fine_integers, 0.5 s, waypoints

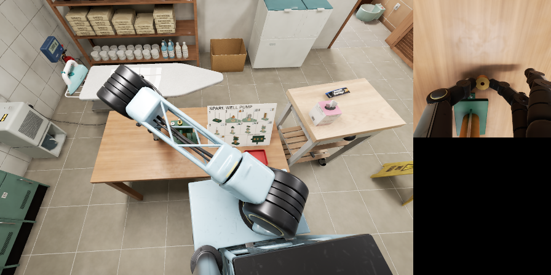R 655 426 858, 6 -1 -100, 99 -9 6, 24, tips 0 -24 175, 30 98 175, 0 23 178, -30 95 176. Base. Camera 6 194 1880, 49 -7 -87, -15 -99 0
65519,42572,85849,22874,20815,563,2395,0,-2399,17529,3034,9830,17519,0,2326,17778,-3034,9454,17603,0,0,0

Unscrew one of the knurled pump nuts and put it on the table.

65539,42720,82392,22838,20869,683,919,0,-1378,17187,3034,9795,17536,0,551,17174,-3034,9493,17592,-19,1,-1
